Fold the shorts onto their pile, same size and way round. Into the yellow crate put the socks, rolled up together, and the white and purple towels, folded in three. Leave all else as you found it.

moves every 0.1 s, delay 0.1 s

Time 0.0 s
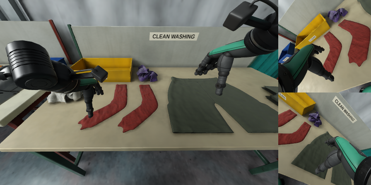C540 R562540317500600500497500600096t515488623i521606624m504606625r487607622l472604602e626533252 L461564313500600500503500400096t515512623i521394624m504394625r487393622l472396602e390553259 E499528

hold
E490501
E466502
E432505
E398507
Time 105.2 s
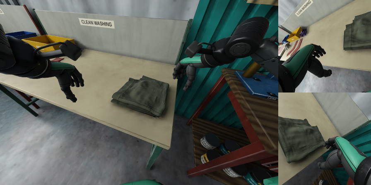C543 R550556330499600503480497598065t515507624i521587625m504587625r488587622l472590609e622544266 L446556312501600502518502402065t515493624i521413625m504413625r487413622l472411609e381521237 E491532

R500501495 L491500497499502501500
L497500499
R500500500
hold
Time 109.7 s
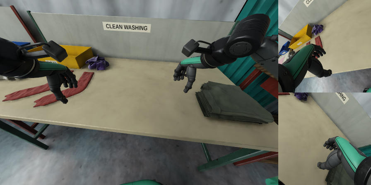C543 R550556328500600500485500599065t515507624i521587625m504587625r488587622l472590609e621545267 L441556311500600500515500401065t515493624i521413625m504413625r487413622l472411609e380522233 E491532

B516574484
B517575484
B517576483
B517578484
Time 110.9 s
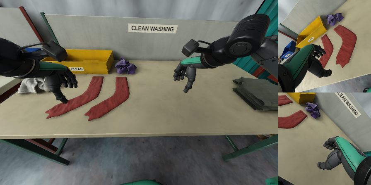C543 R550556328500600500485500599065t515507624i521587625m504587625r488587622l472590609e622545267 L441556311500600500515500401065t515493624i521413625m504413625r487413622l472411609e380522233 E491532

B515569486
B515567486
B514564486
B513560487
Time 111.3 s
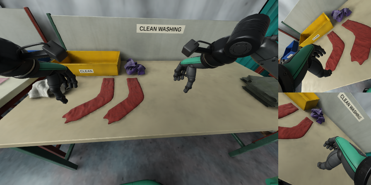C543 R550556328500600500485500599065t515507624i521587625m504587625r488587622l472590609e621545267 L441556311500600500515500401065t515493624i521413625m504413625r487413622l472411609e380523233 E491531

B512556488
B511553489
B510549490
B510545490
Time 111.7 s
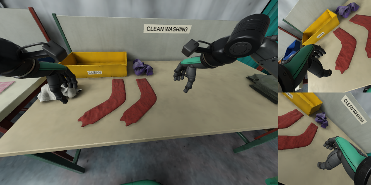C543 R550556328500600500485500599065t515507624i521587625m504587625r488587622l472590609e622545267 L441556311500600500515500401065t515493624i521413625m504413625r487413622l472411609e380522232 E491532

B509540491
B508536492
B506531494
B505526495
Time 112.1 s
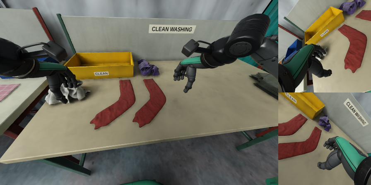C543 R550556328500600500485500599065t515507624i521587625m504587625r488587622l472590609e622545267 L441556311500600500515500401065t515493624i521413625m504413625r487413622l472411609e380522232 E491532

B504521496
B504516496
B503511497
B501506499
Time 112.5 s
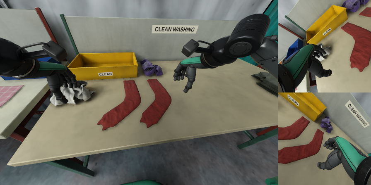C543 R550556328500600500485500599065t515507624i521587625m504587625r488587622l472590609e622545267 L441556311500600500515500401065t515493624i521413625m504413625r487413622l472411609e380523233 E491532

hold
hold
hold
hold
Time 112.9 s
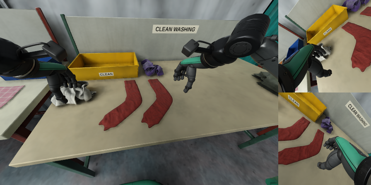C543 R550556328500600500485500599065t515507624i521587625m504587625r488587622l472590609e621545267 L441556311500600500515500401065t515493624i521413625m504413625r487413622l472411609e380523233 E491532

hold
hold
hold
hold
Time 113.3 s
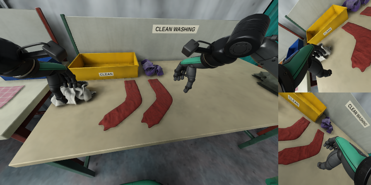C543 R550556328500600500485500599065t515507624i521587625m504587625r488587622l472590609e622545267 L441556311500600500515500401065t515493624i521413625m504413625r487413622l472411609e380522232 E491532

E509500
E528500
E546500
E549500
hold
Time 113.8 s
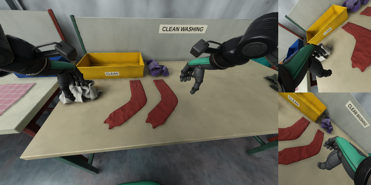C543 R558556324500600500492500600065t515507624i521587625m504587625r488587622l472590609e624545257 L448556316500600500507500400065t515493624i521413625m504413625r487413622l472411609e381522242 E496532

hold
hold
hold
hold
